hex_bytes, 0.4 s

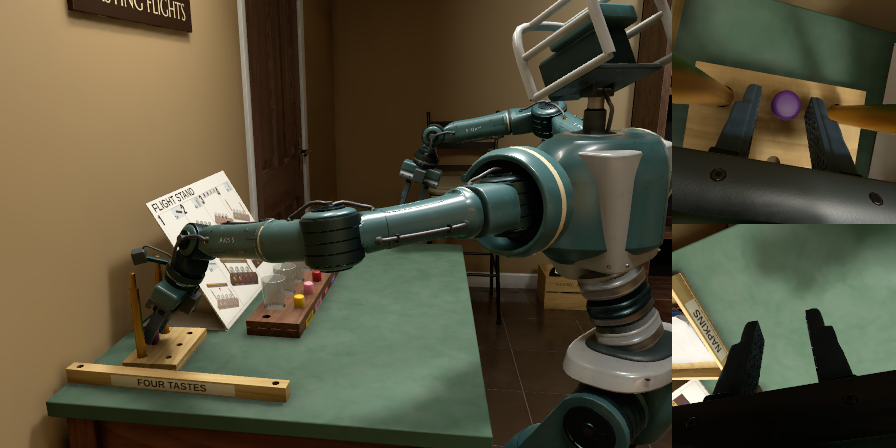R 205 349 1581, -30 95 7, 92 30 -25, 35. L -351 443 970, -51 85 10, 17 -2 99, 36. Base. Camera 488, -1 25 97, 100 3 0

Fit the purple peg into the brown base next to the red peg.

800800800800800800AE78047FA80F800800800B28800800800
